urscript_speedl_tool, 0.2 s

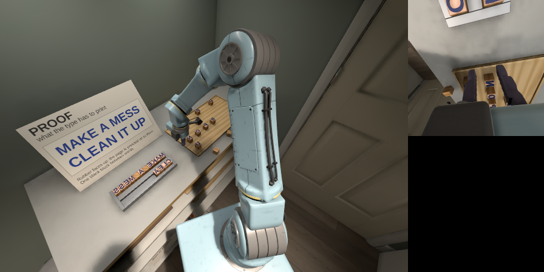R -97 572 461, -2 100 -4, -75 1 66, 34. Head -18 49. Camera 646, 0 75 66, 100 0 0

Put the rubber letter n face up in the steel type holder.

speedl(in_tool([-0.187, 0.022, 0.002, -0.02, -0.12, 0.00]), a=5)
rq_move(135)
set_head([0.00, 0.00])
